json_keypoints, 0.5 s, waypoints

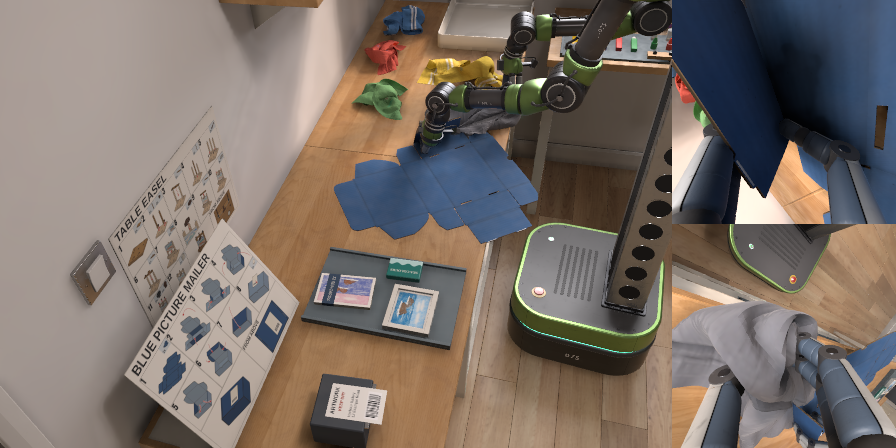R 354 -128 52, -15 41 -90, -56 72 42, 0, tips 0 -11 146, 12 2 147, -12 1 147. L 580 90 17, 40 -55 -73, -17 74 -65, 0, tips 0 3 139, 12 -15 147, -12 -8 144. Base. Camera 118 1621 1221, 33 -64 -70, -92 -38 -10
{"right": {"points": [372.1, -176.8, 160.2, 359.9, -135.2, 47.9, 348.7, -120.8, 56.2], "thumb": [0.0, -10.7, 145.8], "index": [11.5, 2.1, 146.8], "middle": [-11.5, 1.2, 146.7]}, "left": {"points": [531.6, 156.5, 104.7, 578.3, 97.5, 10.6, 581.7, 82.7, 23.7], "thumb": [0.0, 2.7, 138.5], "index": [11.5, -15.4, 146.8], "middle": [-11.5, -7.7, 144.0]}, "base": [0.0, 0.0, 0.000]}

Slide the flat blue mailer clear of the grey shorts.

{"right": {"points": [370.3, -174.8, 166.1, 356.2, -134.7, 53.4, 345.2, -120.2, 61.7], "thumb": [0.0, 13.9, 132.0], "index": [11.5, -16.6, 136.9], "middle": [-11.5, -17.8, 136.8]}, "left": {"points": [534.8, 160.9, 88.6, 581.9, 101.8, -5.1, 585.2, 87.0, 7.9], "thumb": [0.0, -3.9, 135.5], "index": [11.5, 5.0, 138.5], "middle": [-11.5, 2.5, 139.0]}, "base": [0.1, -0.1, 0.000]}
